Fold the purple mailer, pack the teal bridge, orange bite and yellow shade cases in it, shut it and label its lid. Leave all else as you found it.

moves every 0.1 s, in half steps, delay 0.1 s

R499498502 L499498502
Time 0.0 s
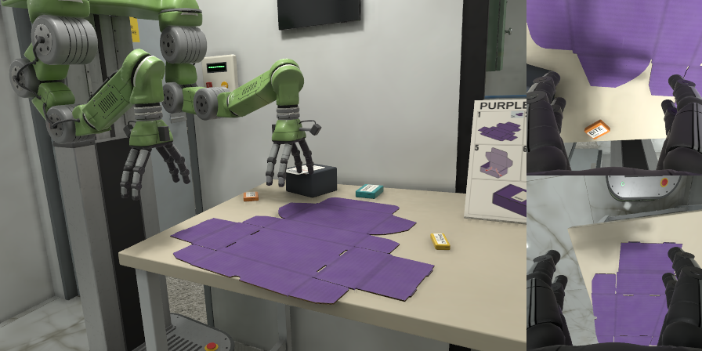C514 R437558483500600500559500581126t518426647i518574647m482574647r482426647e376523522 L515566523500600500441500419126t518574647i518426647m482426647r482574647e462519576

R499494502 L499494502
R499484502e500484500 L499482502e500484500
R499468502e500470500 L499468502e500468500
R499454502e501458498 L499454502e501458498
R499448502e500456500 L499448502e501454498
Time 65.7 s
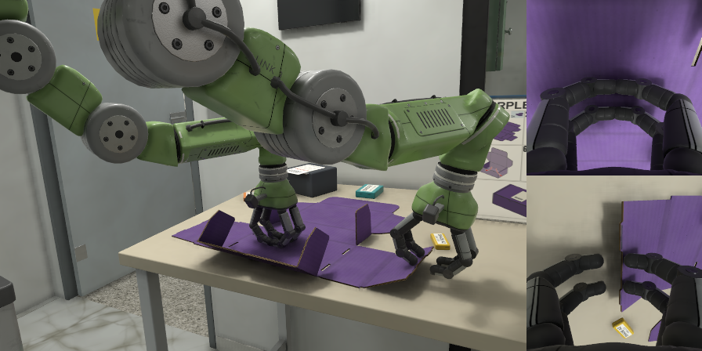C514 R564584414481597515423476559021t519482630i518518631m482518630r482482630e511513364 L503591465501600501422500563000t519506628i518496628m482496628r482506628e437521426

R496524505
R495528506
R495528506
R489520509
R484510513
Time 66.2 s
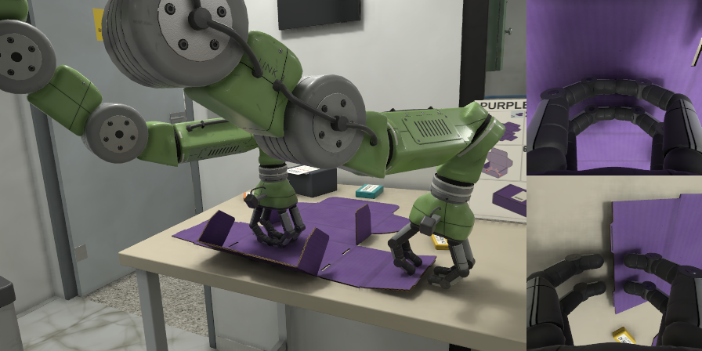C514 R563589414481597515423476559020t519482630i518518631m482518630r482482630e512515365 L503591465501600501422500563000t519506628i518496628m482496628r482506628e437521426

R482502516
R480502517
R486502514
Ri500498499m500498499
R491496508t499506498i500494498m500495498r500508497
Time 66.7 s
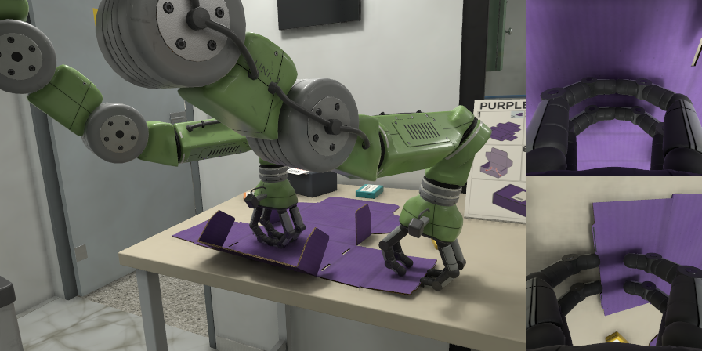C514 R560590417481597514423476559024t519478631i518518631m482518630r482478631e509515365 L503591465501600501422500563000t519506628i518496628m482496628r482506628e437521426

R494484508t499509497i500491496m500491496r500512495
R494478508t500511495i500490495m500490495r500515493
R489478509t500509496i500494496m500494497r500513495
R489476509493500505500t500503499i500498500m500499500r500506498
R491474511487500510500t500499501i500500501m500502502r500501500
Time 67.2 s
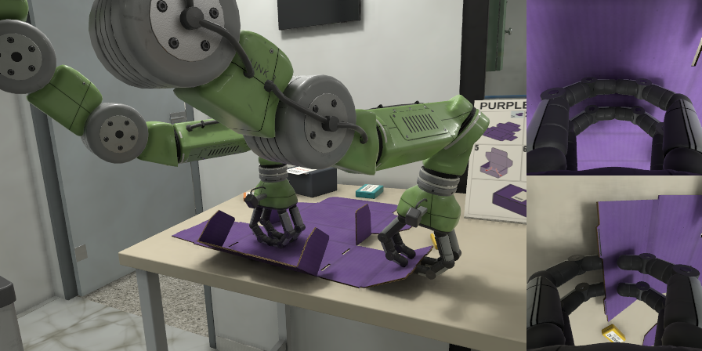C514 R559585418481597515423476559009t518485628i518511627m482510626r482486628e508514365 L503591465501600501422500563000t519506628i518496628m482496628r482506628e437521426

R487472515488500508500i500503502m500503502r500498501
R480468520t500501501i500501502m500501502r500500501
R471468522504498495500t500499501i500505502m500504502r500498502
R464470527509498486500t500501500i500500501m500500501r500500501
R460486532504500483500t500501500i500500501m500500501
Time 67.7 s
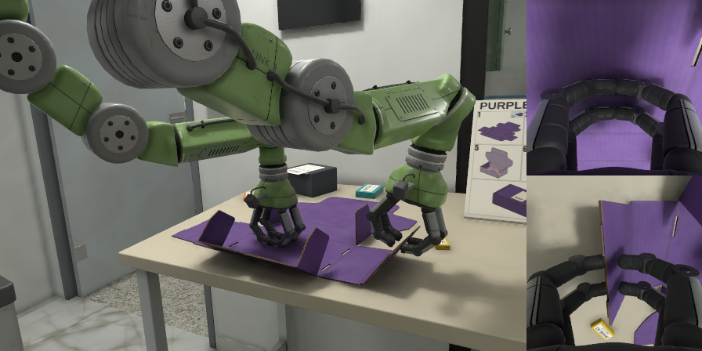C514 R554577421478597510423477560010t518485630i518512629m482513629r482486629e508511367 L503591465501600501422500563000t519506628i518496628m482496628r482506628e437521426

R460504532494500485500t500502500i500498500m500498500r500502500
R478516520487500484500t500506498i500491497m500491497r500509496
R503522503485500480500t500511494i500484491m500484491r500517491
R512518495487500484500t500515491i500479486m500479486r500522486
R507512498491500489500t500511493i500484488m500484489r500518488
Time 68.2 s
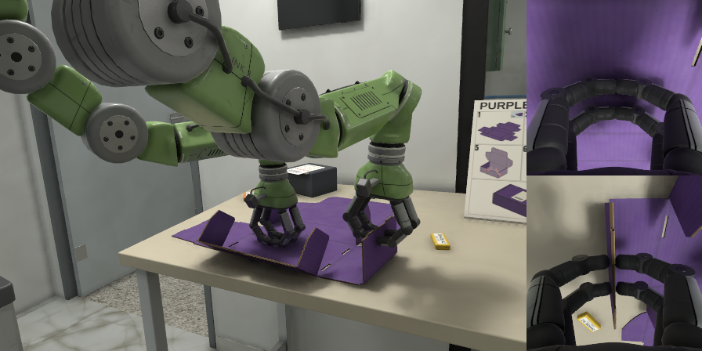C514 R548578426495600504421494561000t518490628i518506627m482507627r482491627e500513366 L503591465501600501422500563000t519506628i518496628m482496628r482506628e437521426

R504506501i500484489
hold
hold
hold
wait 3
R498486506
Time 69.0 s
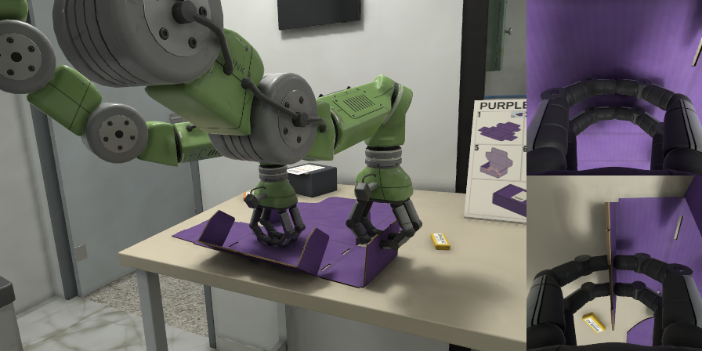C514 R549579425500600500421499561000t518491628i518506627m482506627r482491627e499513367 L503591465501600501422500563000t519506628i518496628m482496628r482506628e437521426

R494468508
R487454512
R480448517
R470448527498500499500
R458452535497500497500
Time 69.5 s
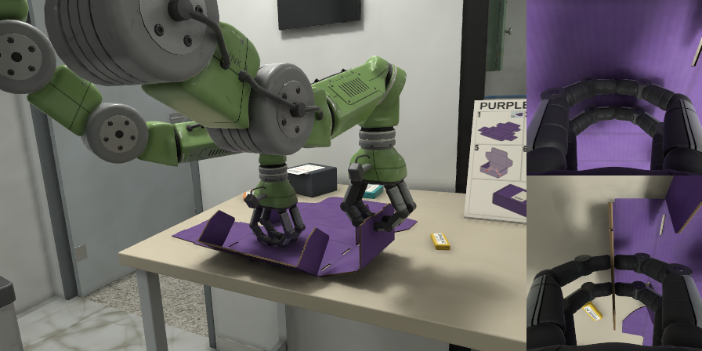C514 R546570427500600500421500561000t518492628i518506627m482506627r482491628e499510367 L503591465501600501422500563000t519506628i518496628m482496628r482506628e437521426

R448462543497500495500
R444472545495498493500
R443486546495498496500
R447496544496500499500
R463504532
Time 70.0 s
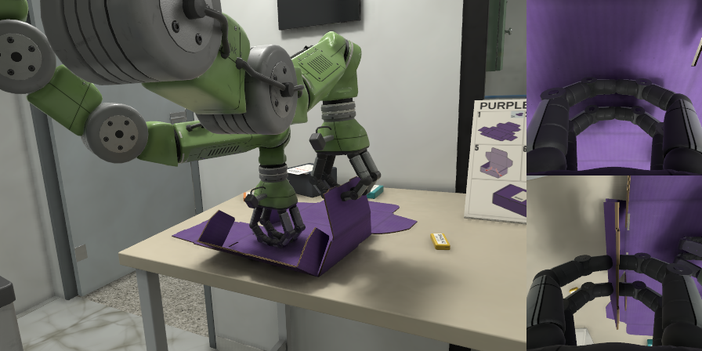C514 R533559437506600496421507560000t518492627i518507628m482507627r482491627e495506372 L503591465501600501422500563000t519506628i518496628m482496628r482506628e437521426

Rt500507496i500486491m500487492r500514492
R517510489503500505500t500502499i500495498m500495498r500505498
R545512468508500509500t500499500i500500501m500500501r500500501e512516476
R560518456510498513500t500499500i500501500m500501500r500499500e517520470 Le496510499
R561522455510498516500t500498500i500502500m500502500r500499500e520518473 Le496504499
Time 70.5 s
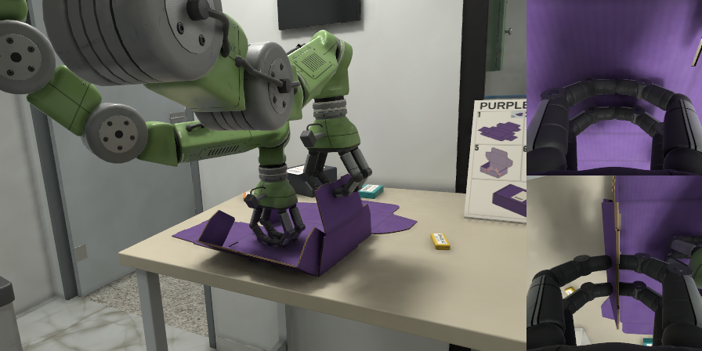C514 R533559437504600498421505561001t518490628i518507628m482507628r482490628e495506372 L503591465501600501422500563000t519506628i518496628m482496628r482506628e437521426

R558524459510500516500t500498499i500503499m500503499r500498499
R550520466511500515500t500494500i500508500m500507500r500494500
R542484472513500516500t500490502i500512501m500512501r500489501
R537446484514500517500t500491503i500511502m500511502r500491503
R542448525508500506500m500508502
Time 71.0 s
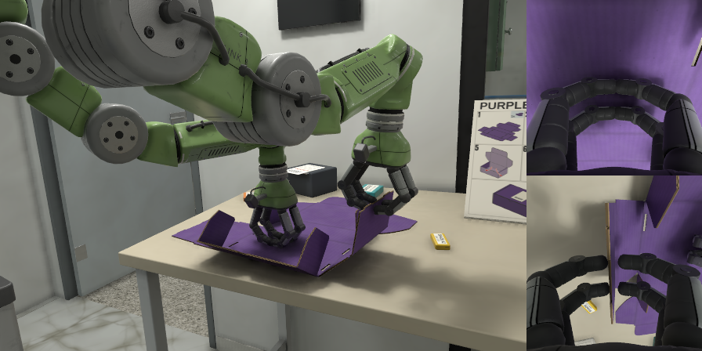C514 R547562427489599509421486560014t518484628i518514628m482513628r482485628e501508366 L503591465501600501422500563000t519506628i518496628m482496628r482506628e437521426

R546470567500502494500r500497502
R535490595496502489500i500502501m500502501 Lr500474482
R519500605497500487500
R508506609499500486500
R501512608499502486500
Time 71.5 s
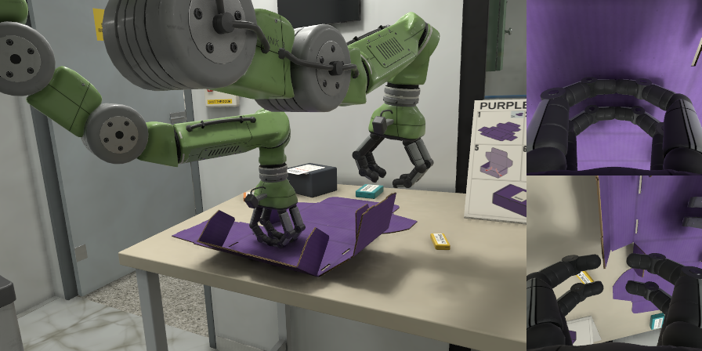C514 R556554443491599511421486560027t518478630i518521630m482521630r482478630e511501380 L503591465501600501422500563000t519506628i518496628m482496628r482506628e436521426

R498520605499502486500
R497530600499500486500
R498558571500500484500
R498580537500500484500
R497560513
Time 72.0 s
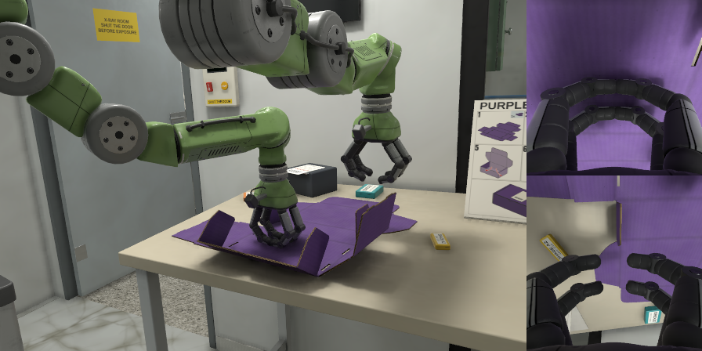C514 R557562468502600508420497560027t518479630i518522630m482522630r482478630e515495398 L503591465501600501422500563000t519506628i518496628m482496628r482506628e436521426

hold
R502504501
hold
R500508503
R499530504 Lt500485491i500523484m500523483r500475483
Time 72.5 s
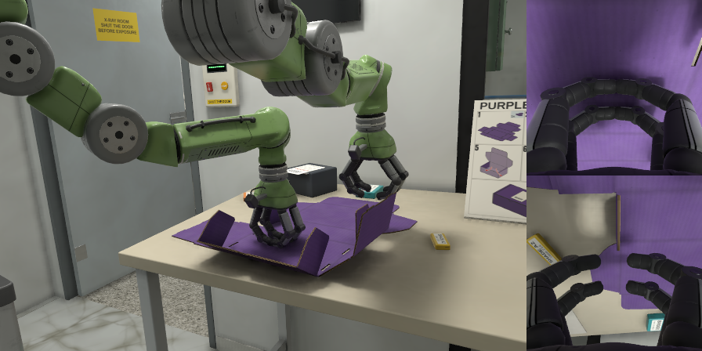C514 R557569470506599508420500560027t518479630i518522630m482522630r482478630e514497399 L503591465501600501422500563000t519506628i518496628m482496628r482506628e437521426

R498550506t500503500i500497500m500498500r500503500
R498548506t500506500i500495500m500495500r500505500 Lm500523484
R498534506 Lt500486492r500476484
R499518504i500495500m500495500r500505500 Li500523485
R499506504t500502500i500495500m500495500r500505500
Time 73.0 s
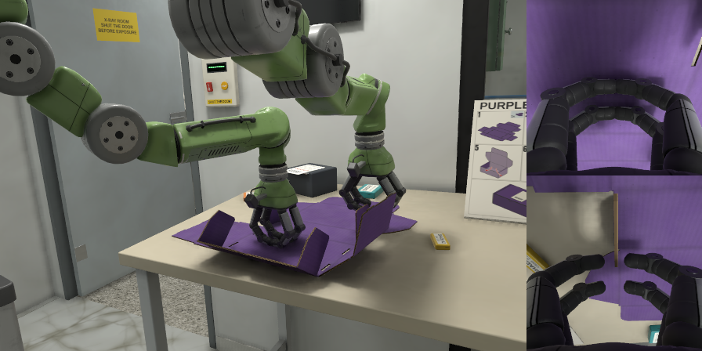C514 R556578471506599508420500560019t518483630i518518630m482518630r482482630e514498401 L503591465501600501422500563000t519506628i518496628m482496628r482506628e437521426

R497502503i500495500m500495500r500505500
Rt500502500i500495500m500495500r500505500
Rt500503500i500495500m500495500r500505500 Li500522485
Rt500504500i500495500m500495500r500505500
Rt500504500i500495500m500495500r500505500
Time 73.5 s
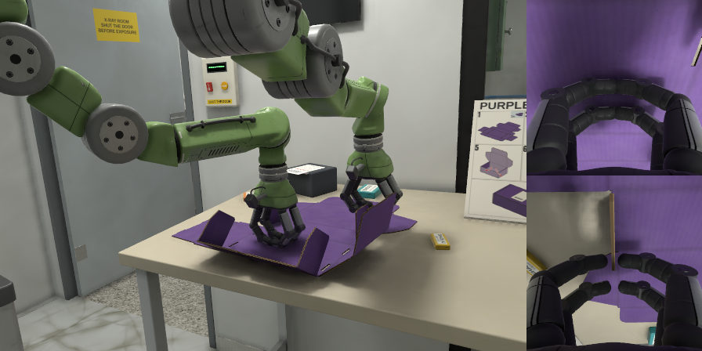C514 R556579471506599509420500560009t518486630i518511631m482511630r482489631e514498402 L503591465501600501422500563000t519506628i518496628m482496628r482506628e437521426

Rt500504500i500495500m500495500r500505500
Rt500504500i500496500m500495500r500504500
R500500500t500499500i500499500m500499500r500501500
R495492493503498497500t500505496i500491494m500491494r500509494
R489482485508498494500t500511492i500482487m500483487r500517487
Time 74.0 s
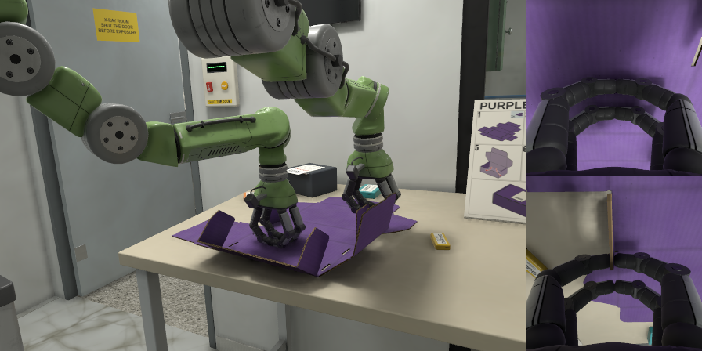C514 R556579471506599509420500560000t518490631i518507631m482507631r482493631e514498401 L503591465501600501422500563000t519506628i518496628m482496628r482506628e437521426

R482476477511500491500t500516488i500477481m500477481r500523481
R479474472512500492500t500514489i500478482
R473478467512500492500t500515490i500477482m500477483r500523483
R470482461512500489500i500476481
R468488457512500489500
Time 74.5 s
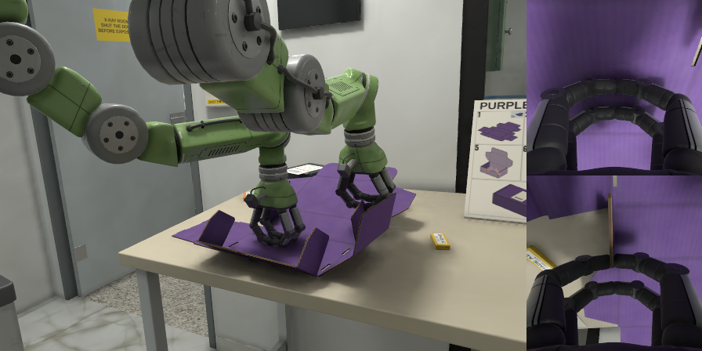C514 R551573465514597519420499560000t518492630i518506630m482505629r482495629e505509386 L503591465501600501422500563000t519506628i518496628m482496628r482506628e437521426

R466496456513500490500
R468504457513500490500
R471512460511500491500
R473518464511500491500
R476522467509500492500
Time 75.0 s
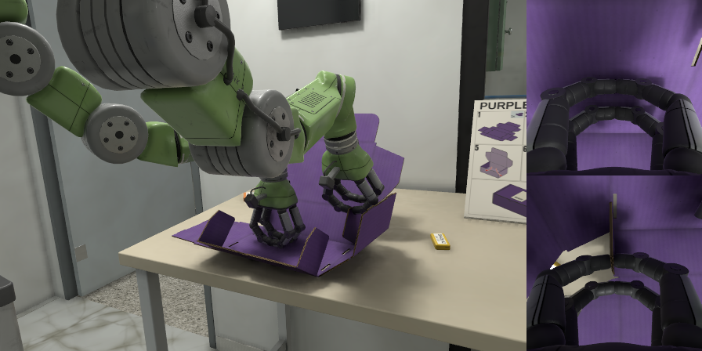C514 R543570454524592532420499560000t518492630i518506631m482505630r482495630e493518367 L503591465501600501422500563000t519506628i518496628m482496628r482506628e437521426

R479524472506500492500
R485524480505500494500
R492522488
R497520495 L488528495
R500516500 L488504495
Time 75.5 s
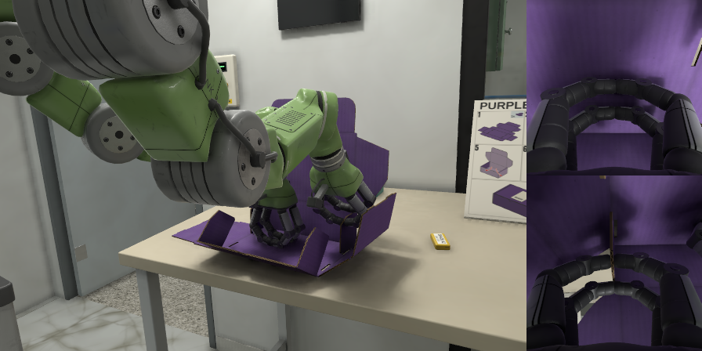C514 R539573448529587539420500560000t518492630i518506631m482505630r482495630e486522355 L503591465501600501422500563000t519506628i518496628m482496628r482506629e437521426

L490476497
R503514500 L494458498
L497452497t499486490i500522483m500523482r500476482
R501514498500500500500 L497458495
L497458497497500500500
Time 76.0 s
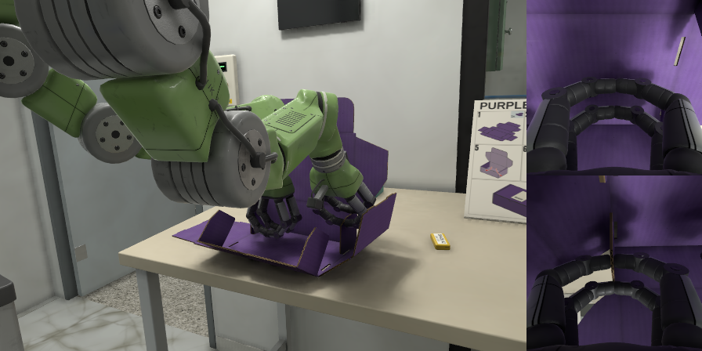C514 R539574448529587539420500560000t518492630i518506630m482505630r482495630e486522355 L502584464500600501422500563000t519506629i518497629m482496630r482506630e435520425

L496458499493494499500
L492460501483484499500
L490460502469472497500t501488491i500520485m500521484r500479484
L489460504459464497500t501492494i500514490m500515489r500484489
L488462505454460495500t500496497i500508495m500509494r500490494
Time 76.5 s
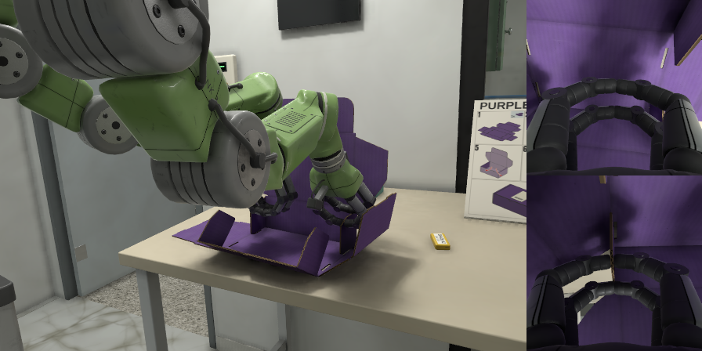C514 R539574448529587539420500560000t518492630i518506630m482505630r482495630e486522355 L500573463503599488416509553000t518506629i518497629m482496630r482506630e435516428

L486462504453458494500t500501500i500502499m500502498r500497498
L483462501453456494500t500502500i500499500m500500499r500499499
L480464499454456495500
L477470494454458495500i500500499r500499498
L475472489453458494500t500497498i500504497m500505496r500495496
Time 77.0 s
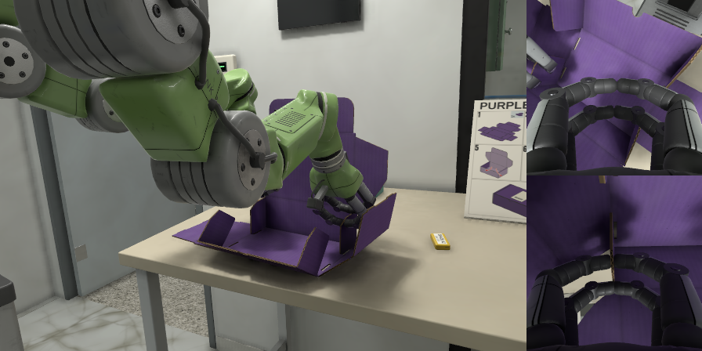C514 R539574448529587539420500560000t518492630i518506630m482505630r482495630e486522355 L496562463520586452404527508000t519509630i518495630m482494630r482507630e431509436

L472478484453458494500t500491494i500513490m500514490r500486490e460502498
L469484481453458494500t500486489i500520483m500521483r500479483e456514487
Re502508501 L468490476453458494500t500490493i500515489m500516488r500484488e454514474
L466494472453458494500t499495496i500509493m500510493r500491493
L468498470454460493500t499500499i500503498m500503497r500497497
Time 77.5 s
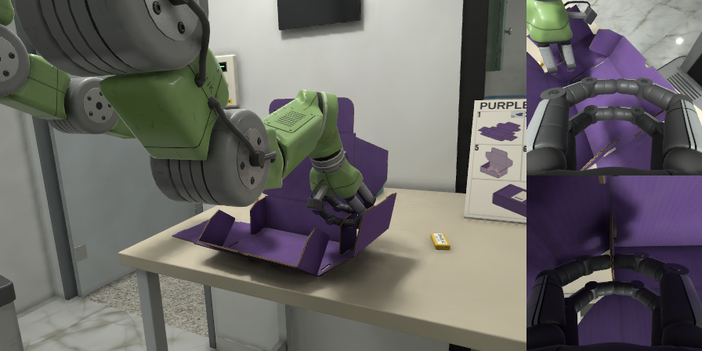C514 R539574449529587539420500560000t518492630i518506630m482505630r482495630e486522355 L489555458547559434412525459000t519507628i518497628m482495628r482505628e420510434

L468502470454460493500t499503501i500498501m500498500r500502500
L468508470454458495500t500503501i500497501m500498501
L470516470457460495500
L480528478473474495500t500504501i500495502m500494502r500506502
L488536487488490498500t500500502i500498502m500497502r500503502
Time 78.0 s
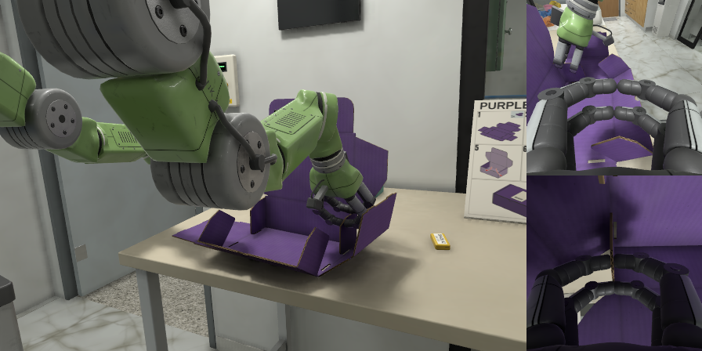C514 R538574448529587539420500560000t518492630i518506630m482505630r482495630e486522355 L481555450575528440437504423000t518511629i518494629m482493629r482508629e409514420

L497540495t500498502m500498502r500502502
L500540497t500497501i500501501
L501526498t500496500i500502500m500502500r500498500
L500510500500500500500t500496500i500502500m500503500r500497500
Lt500496500i500502500m500503500r500497500
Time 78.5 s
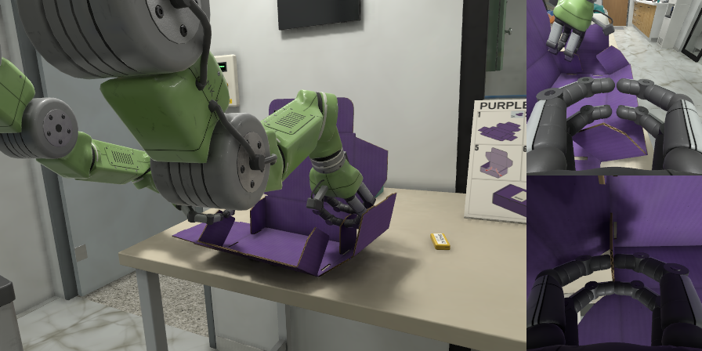C514 R538574448529587539420500560000t518492630i518506630m482505630r482495630e486522355 L479564449578524442440500420001t518509631i518493631m482490631r482511631e408517419

Lm500503500r500497500
Lt500498498i500504498m500503498r500497498
hold
L501498498
L500498497m500502499r500498499
hold
